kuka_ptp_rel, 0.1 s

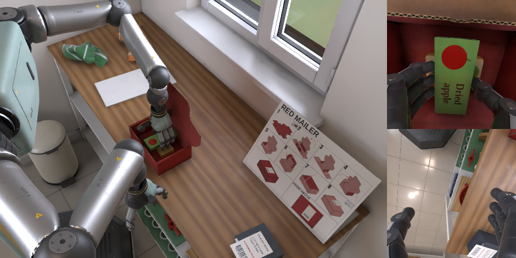R joints 102 61 -113 132 -72 -7 115, 397 -254 199, 6 6 -100, 71 70 9, 118, tips 0 -68 145, 23 67 147, 0 67 147, -23 67 147. L joints 83 25 -112 95 -66 -8 91, 489 120 69, -1 0 -100, -38 93 0, 51, tips 0 37 145, 23 -32 147, 0 -32 146, -23 -31 146. Torso joints 835. Base. Camera 437 -785 1176, 13 64 -76, 98 -20 0

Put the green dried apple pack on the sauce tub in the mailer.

R: GRIP(117.4)
L: PTP_REL {A1 -0.67, A2 -0.20, A3 -0.23, A4 -0.73, A5 0.56, A6 -0.33, A7 -0.51}
L: GRIP(36.7)
